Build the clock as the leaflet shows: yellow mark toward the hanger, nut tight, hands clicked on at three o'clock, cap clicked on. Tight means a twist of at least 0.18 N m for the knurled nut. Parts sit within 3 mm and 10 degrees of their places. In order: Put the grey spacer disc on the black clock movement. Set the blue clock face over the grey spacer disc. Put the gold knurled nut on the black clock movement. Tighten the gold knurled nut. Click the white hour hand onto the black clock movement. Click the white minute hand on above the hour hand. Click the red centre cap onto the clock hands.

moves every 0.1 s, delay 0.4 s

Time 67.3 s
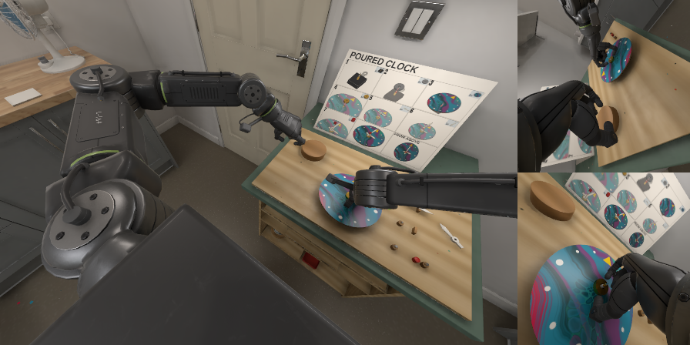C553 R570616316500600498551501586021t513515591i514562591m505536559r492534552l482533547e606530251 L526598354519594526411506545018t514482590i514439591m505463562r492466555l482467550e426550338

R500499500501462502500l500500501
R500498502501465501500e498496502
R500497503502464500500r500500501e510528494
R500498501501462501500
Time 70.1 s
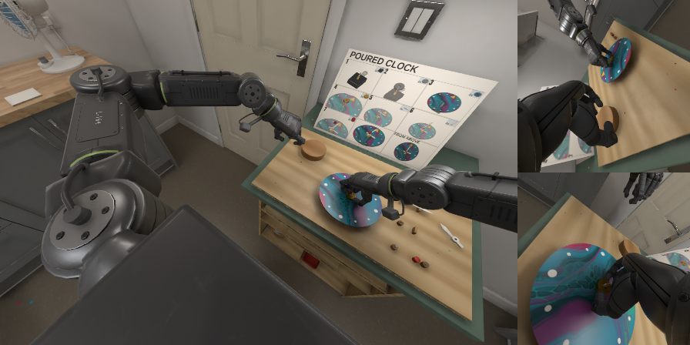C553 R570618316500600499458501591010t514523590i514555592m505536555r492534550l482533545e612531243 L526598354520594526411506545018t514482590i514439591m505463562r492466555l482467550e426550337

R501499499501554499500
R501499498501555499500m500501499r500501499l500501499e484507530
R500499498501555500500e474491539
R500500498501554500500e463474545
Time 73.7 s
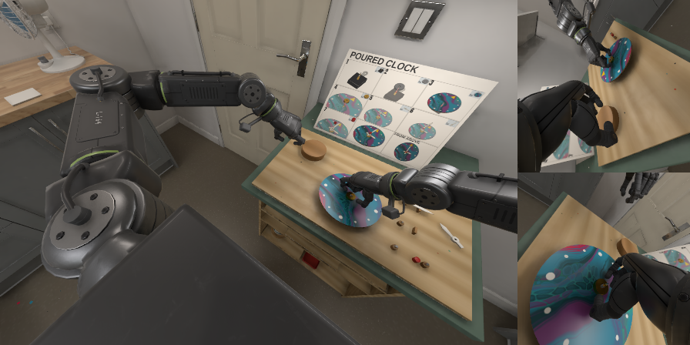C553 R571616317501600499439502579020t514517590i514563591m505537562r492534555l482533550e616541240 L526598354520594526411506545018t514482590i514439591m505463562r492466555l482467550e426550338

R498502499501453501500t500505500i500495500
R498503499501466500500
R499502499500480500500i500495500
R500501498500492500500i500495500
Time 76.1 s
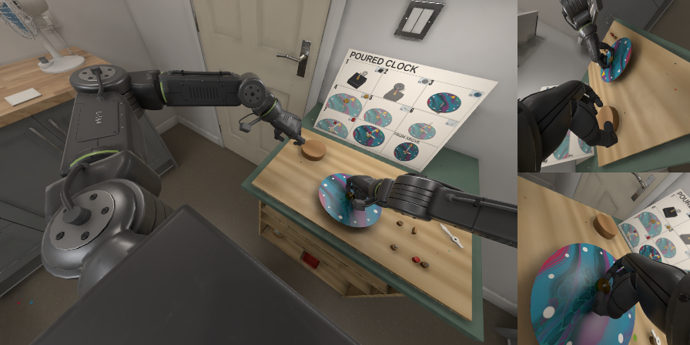C553 R570618316500600499516501599011t514522590i514556591m505537553r492534548l482534544e615545244 L526598354519594526411506545018t514482590i514439591m505463562r492466555l482467550e426550338

R500498497499555499500e449465543
R500498497499555499500e446469539
R500498498499551499500e450476532
R500498498500544499500e458483524
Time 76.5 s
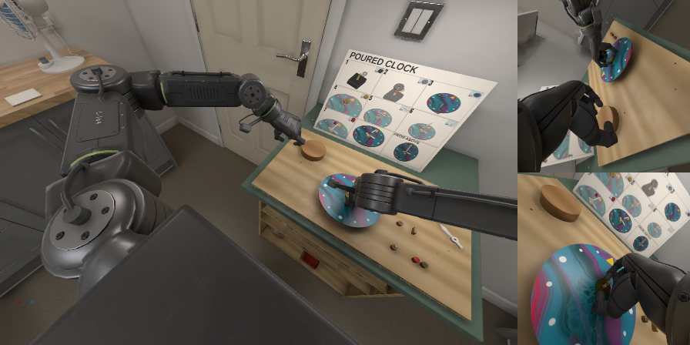C553 R570618316499600500578501563012t514522590i514555591m505538553r492535547l482535543e604538258 L526598354519594526411506545018t514482590i514439591m505463562r492466555l482467550e426550337

R499498498500532499500e470490516
hold
R500499498500507500500
hold
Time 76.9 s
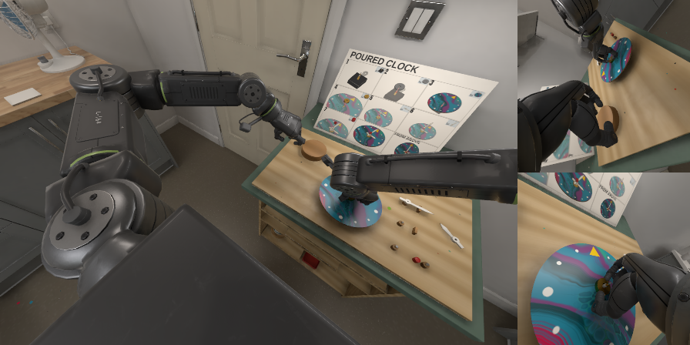C553 R571618315500600500599500513012t514522590i514555591m505538553r492535547l482535543e588529269 L526598354519594526411506545018t514482590i514439591m505463562r492466555l482467550e426550337

hold
hold
R500499499500498500500t500502499i501496498
R500499499500494500500t500500499i500499500
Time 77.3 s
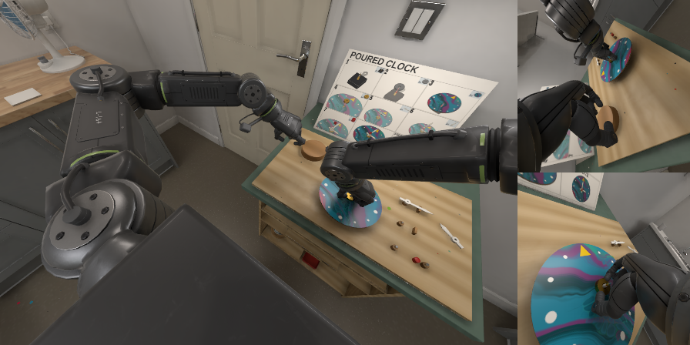C553 R570618315500600500600500491012t514522590i514555592m505538553r492535547l482535543e584528271 L526598354519594526411506545018t514482590i514439591m505463562r492466555l482467550e426550337

R501498499500484500500t500499500i500501500
R501496498500473500500t500498500i500502500
R501495499500458500500t499497500i499503500e513484484
R501496499500446500500t499497500i499503500e530493475
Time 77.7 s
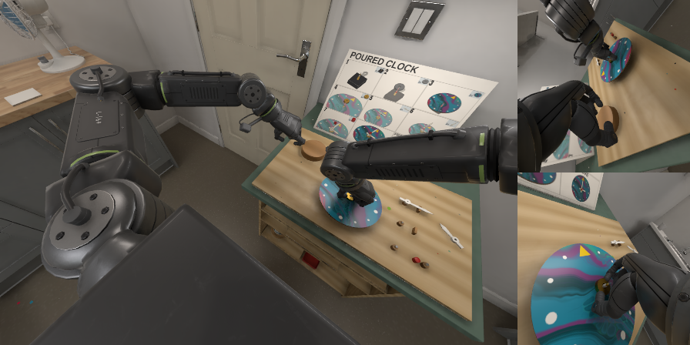C553 R570618315500600500600500494012t514522590i514556592m505538553r492535547l482535543e584528271 L526598354519594526411506545018t514482590i514439591m505463562r492466555l482467550e426550337

R500497499500438501500t499496500i499505500m500499504r500500502l500500502e549510465
R500499499500436501500m500500505r500499503l500499503e558522458
R501499499501435501500m500500505r500499506l500498505e556526453
R501500499501435500500m500500505e548524452
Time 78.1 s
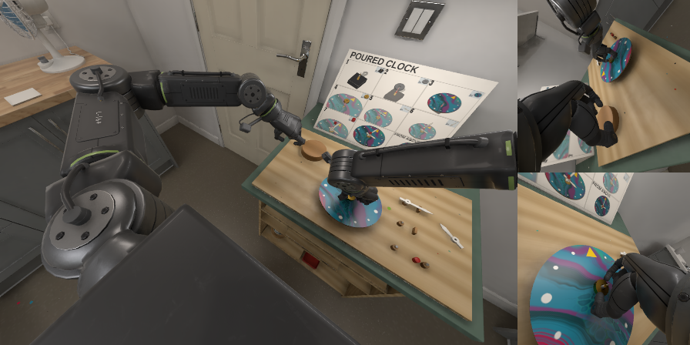C553 R571616316500600500593500536016t514519590i514558592m505538553r492535547l482535543e589524266 L526598354520594526411506545018t514482590i514439591m505463562r492466555l482467550e426550337

R500499499501435500500m500499504l500500503e538519455
R500499499501436501500m500499504r500500502l501500501e529516461
R500499500501444501500l501500501e518511474
R501499500501453502500r500500502l500500501e506497488
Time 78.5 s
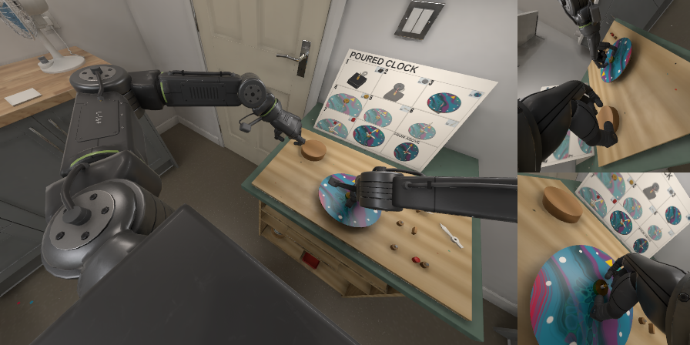C553 R570617316501600498533501595021t513516590i514562592m505537559r492534553l482533548e607531251 L526598354519594526411506545018t514482590i514439591m505463562r492466555l482467550e426550338

R501499501501461501500l500500501e498493500
R501498502502463501500l500500501e504510497
R500498502501462501500
R500499501501459501500
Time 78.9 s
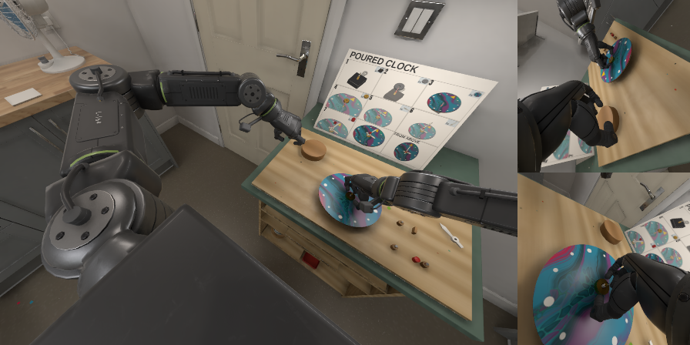C553 R570617316501600498474502596020t513516590i514562592m505536562r492534554l482533549e614534242 L526597354519594526411506545018t514482590i514439591m505463562r492466555l482467550e426550338

R499499499500453502500
R499499498500445502500e498546513
R498500498501442502500
R498501499501444501500
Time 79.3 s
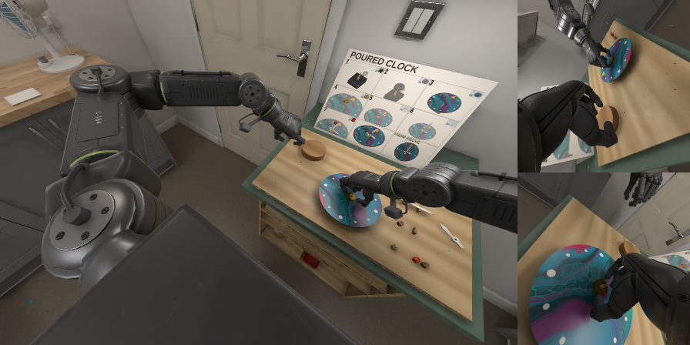C553 R570616317502600499430502571020t513516590i514562592m505536562r492534555l482533550e616541240 L526597354519594526411506545018t514482590i514439591m505463562r492466555l482467550e426550338

R498502499501454501500t501505500i501495500e482516530
R498503499500466500500
R499502498500479500500i501495500
R500501498500492499500i500495500
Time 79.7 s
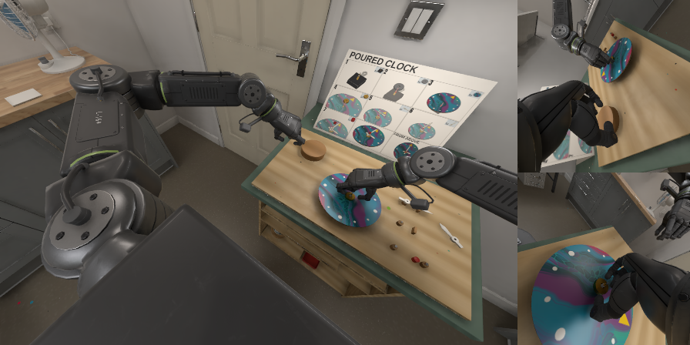C553 R570617317500600500401500513020t513516590i514562592m505536562r492534555l482533550e614555246 L526598354519594526411506545018t514482590i514439591m505463562r492466555l482467550e426550338

R501500499500505499500t500501500i500495500
R501500499500517499500t500502500i500495500
R501500499500529500500t500499500i500498499e512494482
R501500499500541500500t501502499i501496498m500500498r500500499l500500499
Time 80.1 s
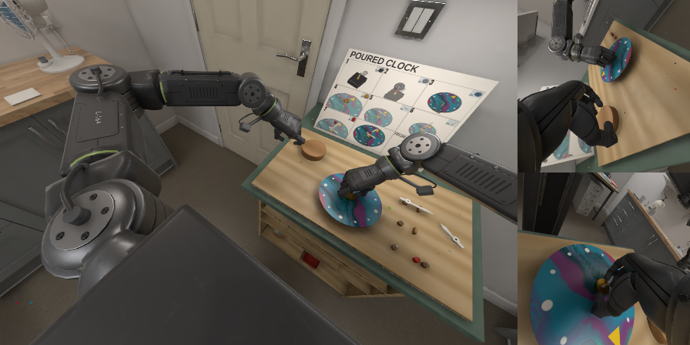C553 R570617316499600500401500490012t514521590i514556592m505536562r492534555l482533550e610557252 L526597354519594526411506545018t514482590i514439591m505463562r492466555l482467550e426550337

R502500498500549500500t501505498i501494497m500500497r500500497l500500498
R502499498501554500500t501506498i501494497l501500498e513471474
R501499498501552500500t500506498i501492497m500500497l501500498
R501499498501546501500m500500497r500500498l501500498
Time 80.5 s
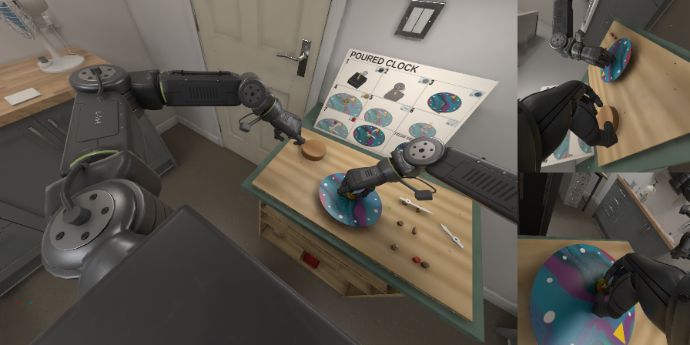C553 R570617317500600500402501518012t514521591i514555592m505536562r492534555l482533550e614555247 L526597354519594526411506545018t514482590i514439591m505463562r492466555l482467550e426550337

R501499498501540501500r500500498
R500499497501536501500m500500497r500500498l500500498e488460507
R499500496500536501500r499500498l500500498e498490500
R500499497500537501500e507515493
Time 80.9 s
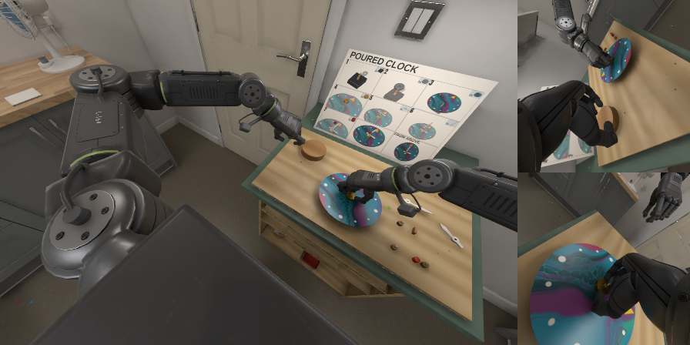C553 R570618317501600499430501571011t514522590i514555592m505536558r492534552l483533547e616544240 L526598354519594526411506545018t514482590i514439591m505463562r492466555l482467550e426550338

R501499498501542500500m500500498r500500498l500500498
R501499498501547500500
R501499498501552500500
R501499498501554500500m500501499r500501499l500501499e489513524
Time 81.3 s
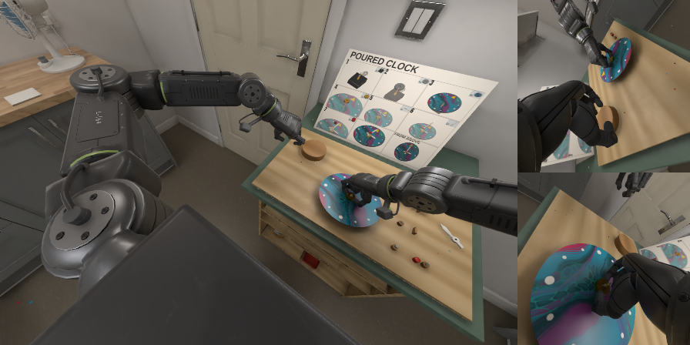C553 R570618316500600499467501594011t514523590i514555592m505536555r492534550l482533545e615537240 L526598354520594526411506545018t514482590i514439591m505463562r492466555l482467550e426550337

R500499498501555499500e481502534
R500499498500555499500e472486542
R499499498500555499500e463474546
R500499498500554499500i502491496r499501499l500501500e455465546
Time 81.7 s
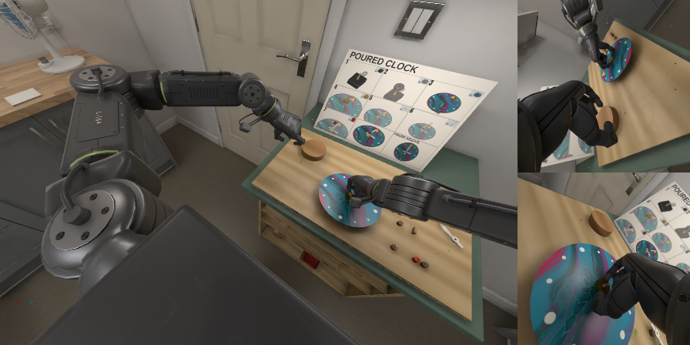C553 R571618316499600499532501595011t514523590i514555592m505537553r492534548l482534543e615545243 L526598354519594526411506545018t514482590i514439591m505463562r492466555l482467550e426550338

R500499497500554499500e449464543
R500499497499555499500e446468539
R500499497499552499500e450476532
R500499498499545499500e458483524
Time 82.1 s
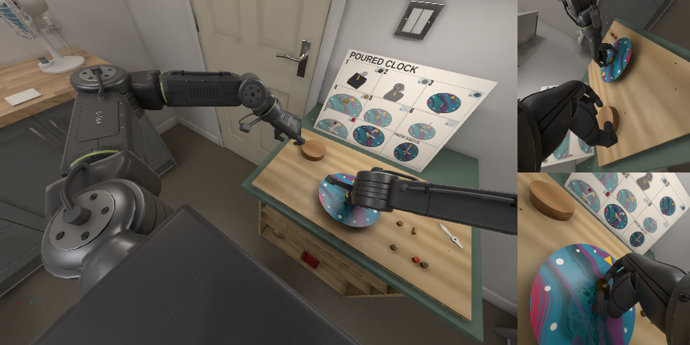C553 R570618316499600500582500557011t514523590i515555592m505537553r492535547l482535543e604539258 L526598354519594526411506545018t514482590i514439591m505463562r492466555l482467550e426550338

R500498498500532500500e469489516
R500498498500518500500
hold
R500499498
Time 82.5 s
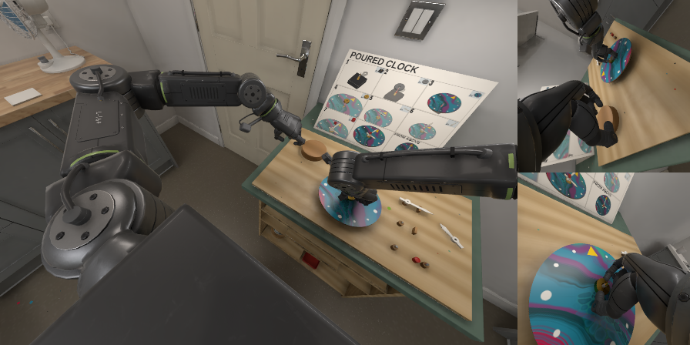C553 R571618316500600500600500507011t514522591i515555592m505537553r491536547l482535543e588529269 L526598354519594526411506545018t514482590i514439591m505463562r492466555l482467550e427550337

hold
hold
R500499499500498500500t500504498i500494497
R500499499500494500500t500501499i500498499
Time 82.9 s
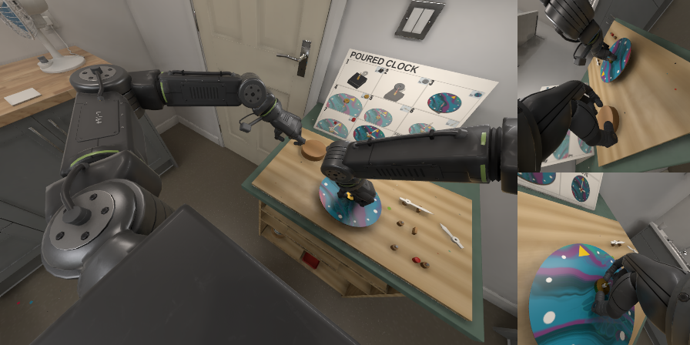C553 R570618315500600500600500491011t514522591i515555592m505537553r491536547l482535543e584527271 L526598354519594526411506545018t514482590i514439591m505463562r492466555l482467550e426550337

R500498499500484500500t500499500i500501500
R501496499500473500500t500498500
R501496499500458500500t499498500i500502500
R501496499500446500500t499497500i500502500e531494475
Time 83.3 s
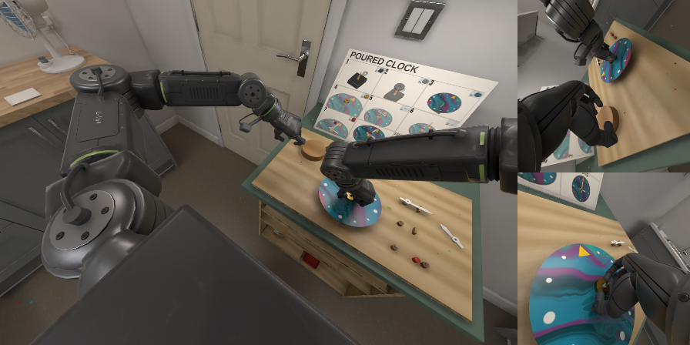C553 R570618315500600500600500495011t514522591i515555592m505537553r491536547l482535543e584527271 L526598354519594526411506545018t514482590i514439591m505463562r492466555l482467550e426550337

R501497499500438501500t499494500i499507500m500500501r500499501l500500501e545504466
R500498499500435501500t499496500i499505499m500499505r500499504l500500502e556518458
R500499499500435501500t500498500m500499506r500499503l500499503e556524453
R501499499501435500500m500499506r500499506l500499503e551528451
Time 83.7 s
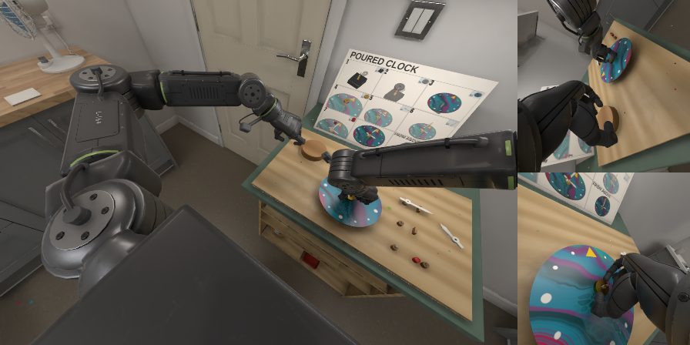C553 R571617316501600500593500536015t514520591i515557592m505537553r491536547l482535543e589524266 L526598354520594526411506545018t514482590i514439591m505463562r492466555l482467550e426550337

R501499499501435500500m500500505e540522454
R501500499501436501500e530518461
R500500499501444501500r500500502l501499503e518512474
R500499500502453502500
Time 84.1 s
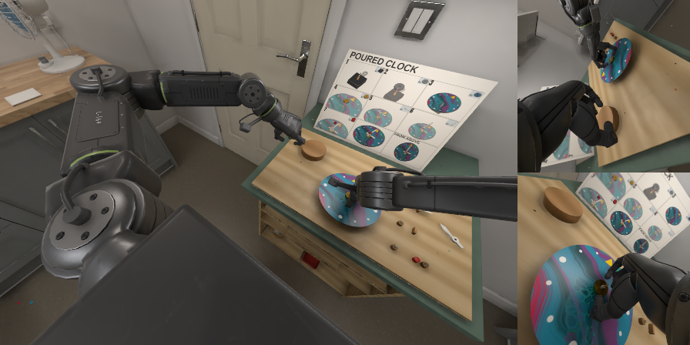C553 R570616316501600498532501595020t513516591i514562591m505536560r491534552l481534546e606530251 L526598354519594526411506545018t514482590i514439591m505463562r492466555l482467550e426550338

R501498501502461502500e499493498
R501498502501463501500e504509497
R500498502501462501500l500500501
R500499500501458501500
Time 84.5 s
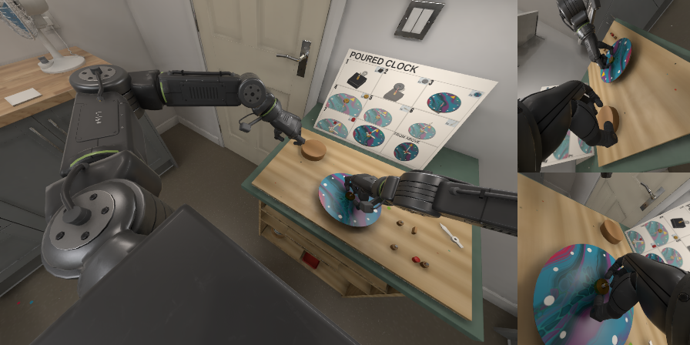C553 R570617316501600498474502596020t513516591i514562591m505536562r491534555l482533549e614534242 L526597354519594526411506545018t514482590i514439591m505463562r492466555l482467550e426550338

R499499499501453501500
R499499498500446501500
R498500499500442501500e488536526
R498501499500444502500
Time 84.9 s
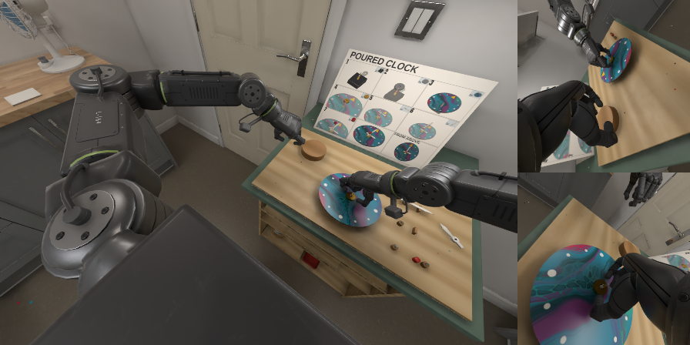C553 R571616317501600499434501575020t513516591i514562591m505536562r491534555l482533550e616541240 L526598354519594526411506545018t514482590i514439591m505463562r492466555l482467550e426550338

R498502499501453502500t501505500i501495500
R498503499500466501500e483508526
R499503498500480499500
R500501498500493499500t500503500i500495500
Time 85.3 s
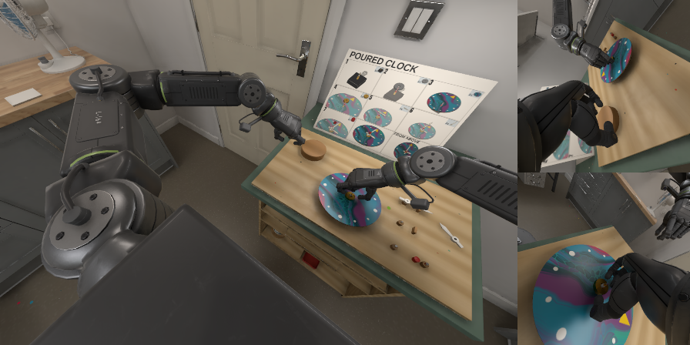C553 R570616317500600500401500513020t513516591i514562591m505536562r491534555l482533550e614554246 L526597354519594526411506545018t514482590i514439591m505463562r492466555l482467550e426550337

R501500499500505499500i500495500
R501499499500517500500t499497500
R501500499500529499500t500499499i500499499
R501500499501541500500t501503498i501497498m500500499r500500499l501500499e517489473
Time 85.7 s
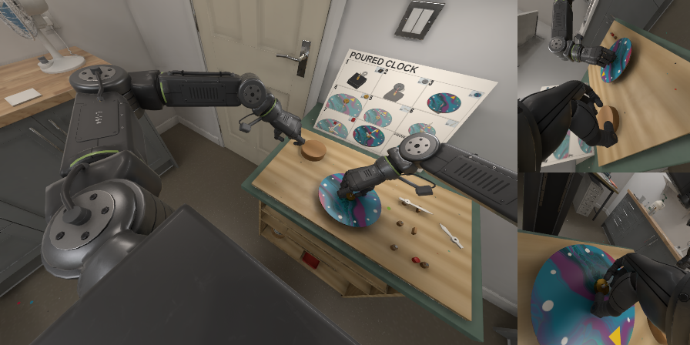C553 R570618316499600500400499490012t514521591i515556591m505536562r491534555l482533550e610557252 L526598354519594526411506545018t514482590i514439591m505463562r492466555l482467550e426550337

R502500498501549500500t501506498i501495497m500500497r500500497l501500498
R502499498501553500500i501494498
R501499498500552500500t500505499i501492498m500500497l501500498e506464484
R501499498501546501500m500500497r500500498l501500498
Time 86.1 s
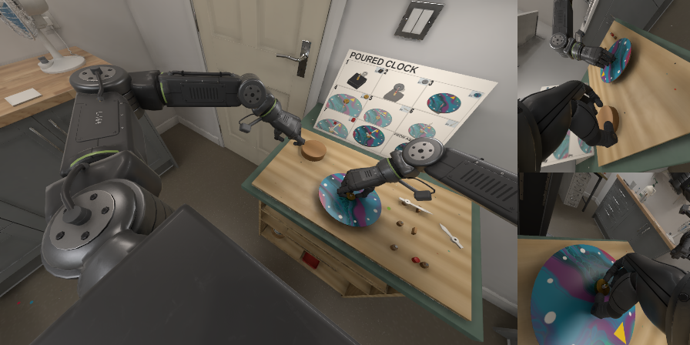C553 R570618317501600500403501526012t514521590i515555591m505536562r491534555l482533550e614555247 L526597354519594526411506545018t514482590i514439591m505463562r492466555l482467550e426550338

R501499498501541501500r500500498
R500500497501538501500m500500497r500500498l500500498e489461507
R500500496500537501500t500505498r500500498l500500498e497489501
R500500497500538501500m500500498r500500498e507516493
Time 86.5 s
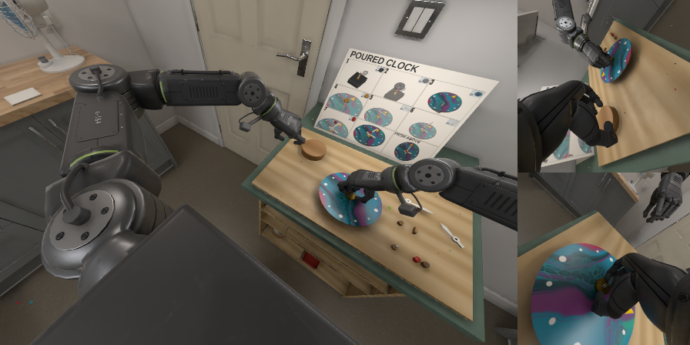C553 R571618317501600500434501575011t514522590i515555592m505536558r491534552l483533547e617544240 L526598354519594526411506545018t514482590i514439591m505463562r492466555l482467550e426550338

R501500497501542500500
R501500498501548500500m500501498r500501498l500501498
R501500498502552500500e497523513
R501499499501554500500e488511525
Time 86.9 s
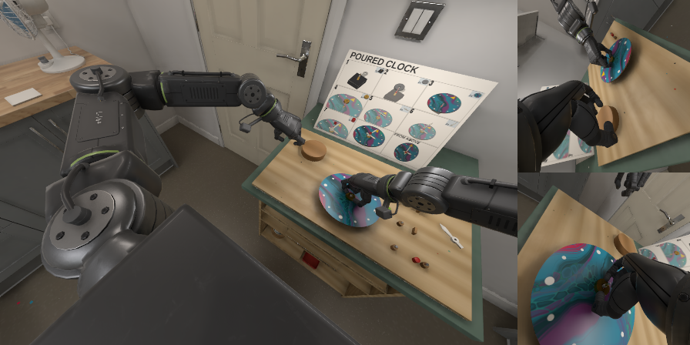C553 R570618316500600499473501596011t514522590i514555592m505536555r492533550l482533545e615537240 L526598354519594526411506545018t514482590i514439591m505463562r492466555l482467550e426550337

R500499499501555499500e480500535
R500500498500555499500e472485542
R499500497500555499500i501492496r500501499l500501499e461472547
R499500497500554499500e454465546
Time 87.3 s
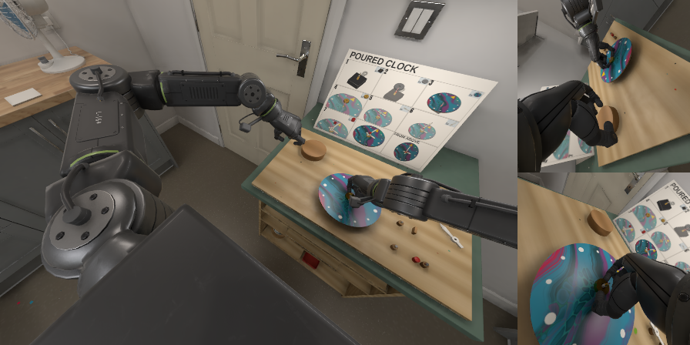C553 R571617316499600499533501594011t515523590i515555592m505537553r492534548l482534543e615545244 L526597354519594526411506545018t514482590i514439591m505463562r492466555l482467550e426550338

R500499498500554499500e449467543
R500499498500555499500e447470538
R500499498499551499500e451476531
R500499498499543499500e458484524
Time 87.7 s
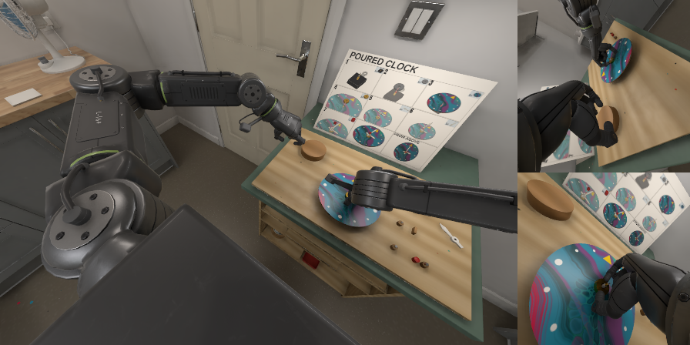C553 R570618316499600500579501562011t514523590i514555592m505537553r492535547l482535543e604538258 L526598354519594526411506545018t514482590i514439591m505463562r492466555l482467550e426550338

R500499498499530499500e471491515
R500499498500517499500
hold
hold
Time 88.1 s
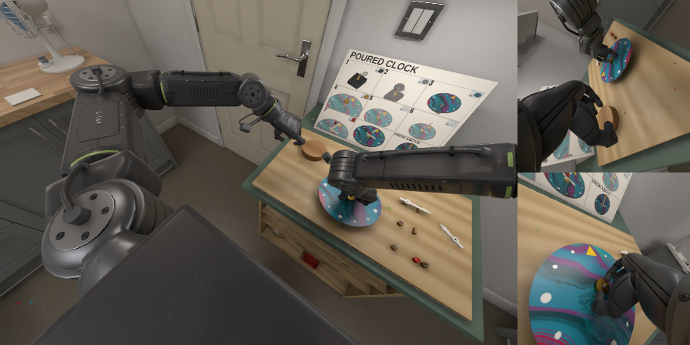C553 R571618316500600500600500506011t514522590i514555592m505537553r492535547l482535542e588529269 L526598354519594526411506545018t514482590i514439591m505463562r492466555l482467550e427550337

hold
R500499499500497500500t499503499i501494498r500501500
R500499499500494500500t500501500i500498500r500501500
R501498499500484500500t500499500i500501500r500499500
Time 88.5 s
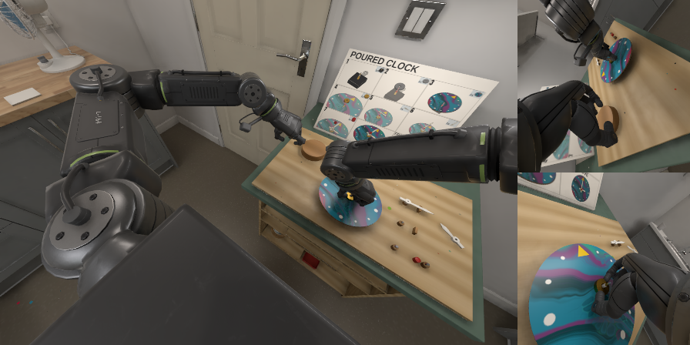C553 R570617315500600500600500491011t514522590i514555592m505537553r492535547l482535542e584528271 L526597354519594526411506545018t514482590i514439591m505463562r492466555l482467550e426550337

R501497499500473500500t500498500r500499500
R501496499500458500500t500497500i500502499e514484484
R501496499500446501500t499497500i499503500e530492475
R501497499500438501500t499495500i499506500m500500502r500500501l500500501e546505466
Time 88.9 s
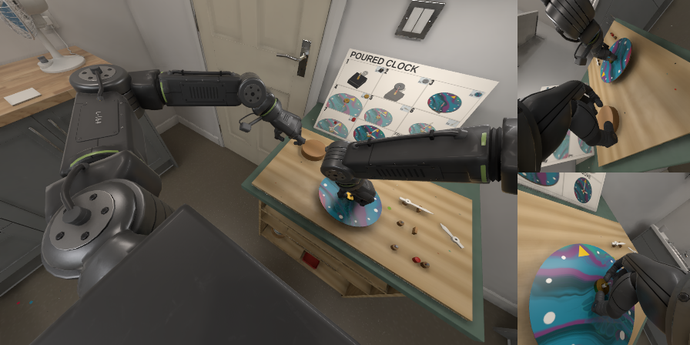C553 R570617316500600500600500499012t515522591i514556592m505537553r492536547l482535542e584527270 L526597354519594526411506545018t514482590i514439591m505463562r492466555l482467550e426550337

R500498499500436501500t499497500m500499505l500498504e555517459
R500499499501435501500m500500505r500499505l500499503e555524454
R500499499501435500500m500500505r500499504l501499505e550528452
R500499499501435500500m500500504e541524454
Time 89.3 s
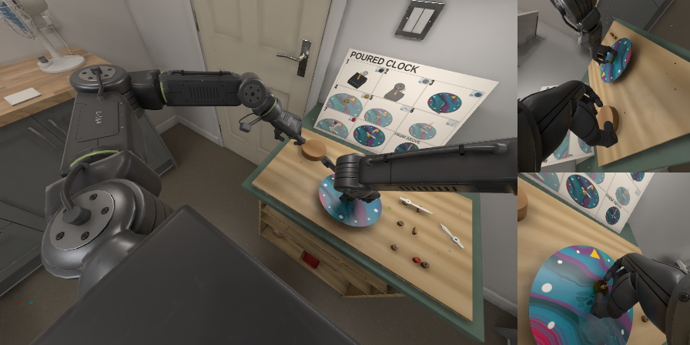C553 R571616316500600499579501561019t514517591i514560592m505537554r492535548l482535543e593524263 L526597354520594526411506545018t514482590i514439591m505463562r492466555l482467550e426550338

R501500499501436501500m500499504r500500502l501499503e530521462
R501499499501444501500l500499502e519512473
R501499500502453502500m500500501r500500502
R501498501501461502500l500500501e498492499
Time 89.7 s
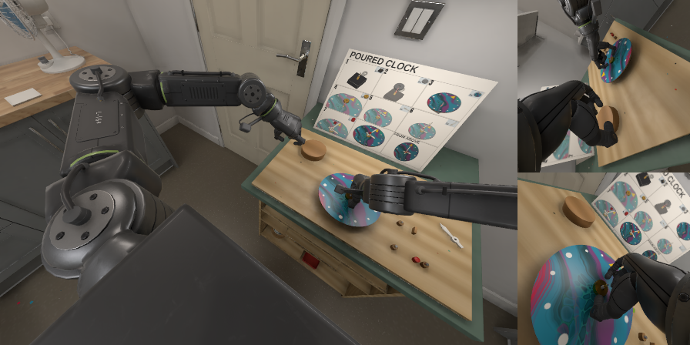C553 R570616316501600498513502599020t514516591i514562592m505537560r492534552l482533548e610532248 L526598354519594526411506545018t514482590i514439591m505463562r492466555l482467550e426550338

R501498503501463501500r500500502e504511497
R500498503501461501500
R500499500501457501500
R500499498501451501500
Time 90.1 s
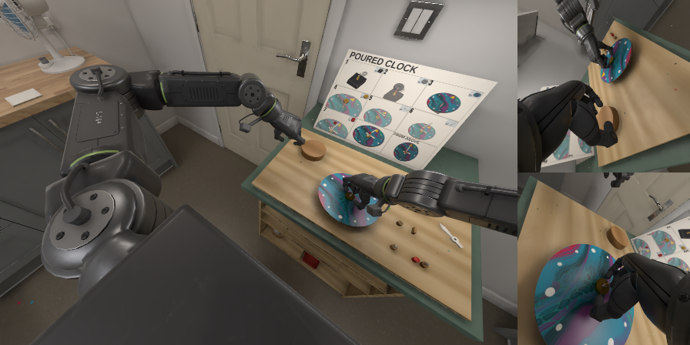C553 R570617316501600499463502593020t513516591i514562592m505536562r492534554l482532550e613533242 L526598354519594526411506545018t514482590i514439591m505463562r492466555l482467550e426550338

R499499498501444501500e497544515
R498500499500442502500
R497501499500445502500
R497503499500455501500t501505500i501495500e481515531
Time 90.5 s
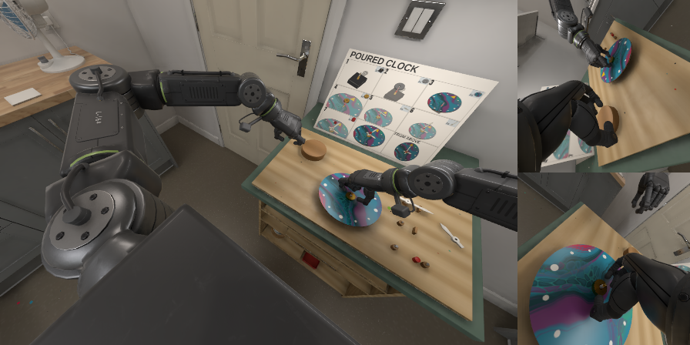C553 R570616317501600499418502558020t513516591i514562592m505536562r492534555l482533550e617546240 L526597354519594526411506545018t514482590i514439591m505463562r492466555l482467550e426550338

R499503498500467500500
R500502498500481500500i501495500
R500501498500493500500i500495500
R500500499500506499500t500501500i500495500
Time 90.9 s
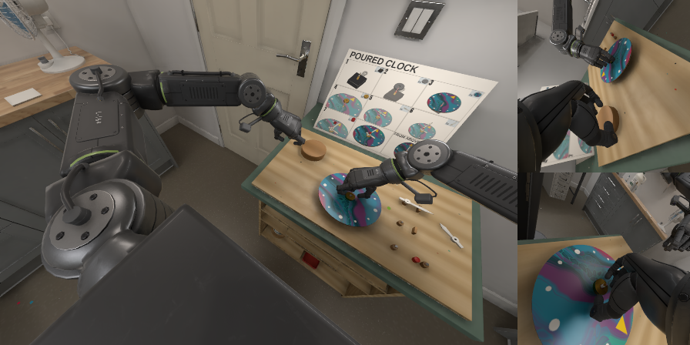C553 R570617317500600500400500500017t514518591i514560592m505537562r492534555l482533550e612556249 L526598354519594526411506545018t514482590i514439591m505463562r492466555l482467550e426550337

R500500499500518499500t500502500i500495500
R501500499500531499500t499500499i500498499e513493480
R502500499501542500500t500503498i501496497m500500498r500500499l500500499
R502500499501550500500t501505497i501494496m500500497r500500497l500500498e516481471 Le502500501
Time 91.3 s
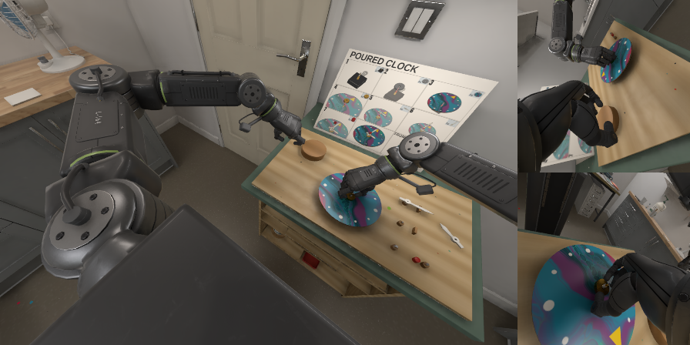C553 R570617317500600500400500494012t514521591i514555592m505536562r492534555l482533550e610557252 L526597354519594526411506545018t514482590i514439591m505463562r492466555l482467550e426550337

R502499498501553500500t501505498i501494497l501500498
R501499498501551501500t501505499i501492497m500500497l501500498e505461485
R500499498501546501500m500500497r500500498l501501498
R500499498501541501500r500500498l500500498e489450505
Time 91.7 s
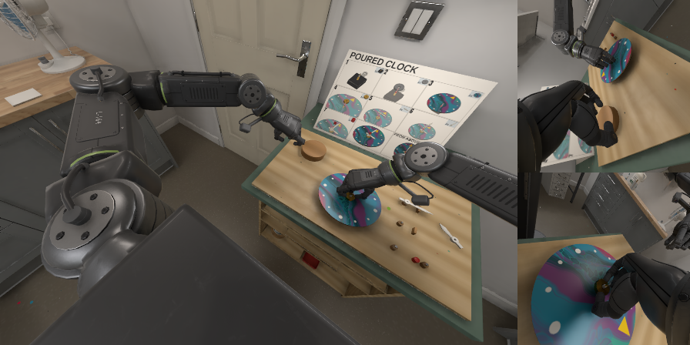C553 R570618317501600500406501535011t514522590i515555591m505537560r492534554l482533549e615554244 L526598354519594526411506545018t514482590i514439591m505463562r492466555l482467550e426550338

R500499497500537501500m500500497r500500498l500500498e490466506
R499499496500536501500e501497497
R500499497500538501500m500500498r499500498l500500498e508520493
R501499498501543500500
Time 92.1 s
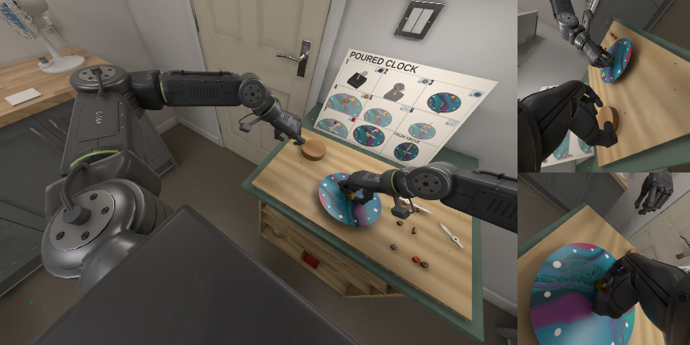C553 R571618317501600500444501583011t515523590i514555592m505537557r492534551l483533546e615538241 L526597354519594526411506545018t514482590i514439591m505463562r492466555l482467550e426550338

R501499499501549500500m500501498r500501498l500501498
R501499499502553500500e495523516
R500499499501555500500e488512526
R500499498501555499500e480500535
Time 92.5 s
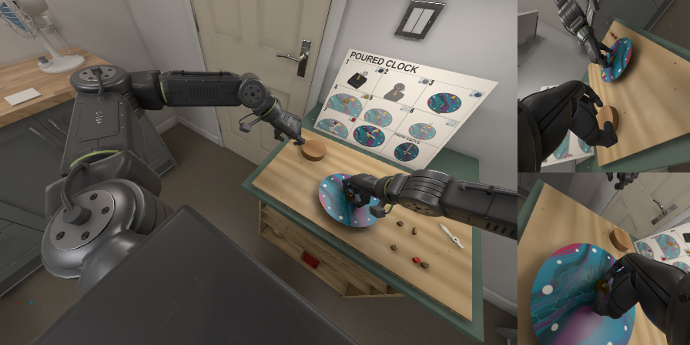C553 R570618316500600499480501598010t515523590i514555592m505537555r492534549l482533544e616540240 L526598354519594526411506545018t514482590i514439591m505463562r492466555l482467550e426550337

R500499498500555499500r499501499l500501500e469483543
R500499498500555499500e461472546
R500499498500555499500e453465546
R500499498500555499500e449468543
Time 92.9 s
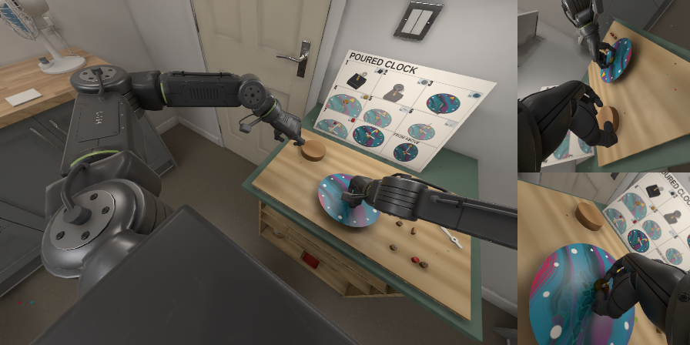C553 R570618316499600500549501587011t515523590i514555592m505538553r492535548l482534543e613546247 L526598354519594526411506545018t514482590i514439591m505463562r492466555l482467550e426550338

R500499498499555499500e446470538
R500499498499550499500e451477531
R499499498499542499500e458483523
R499499498499529499500
